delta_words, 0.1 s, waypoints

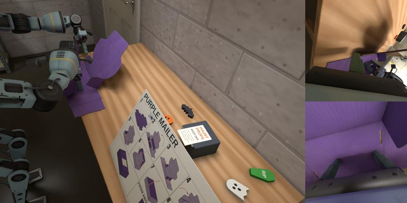R -369 662 854, 0 100 0, 48 0 -88, 100. L -393 632 1142, 34 70 -63, 49 -70 -51, 0. Base. Camera 677, 4 67 74, 100 -6 0

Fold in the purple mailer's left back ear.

R down 8 tipaway 0 open 1 L right 5 down 7 near 42 tipaway 1 B500500500
